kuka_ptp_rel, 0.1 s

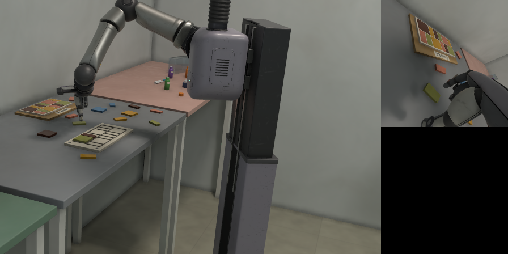R joints 116 26 30 103 86 77 -31, 465 -236 51, -6 -8 -99, 11 -99 7, 45, tips 13 0 104, 13 78 105, 5 36 62, -8 34 55. Torso joints 769. Base. Camera 471 1589 605, -21 -93 -30, -98 19 9

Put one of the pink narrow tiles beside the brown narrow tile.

PTP_REL {A1 -0.47, A2 0.97, A3 -0.19, A4 -2.21, A5 1.62, A6 0.51, A7 0.46}
GRIP(45.1)
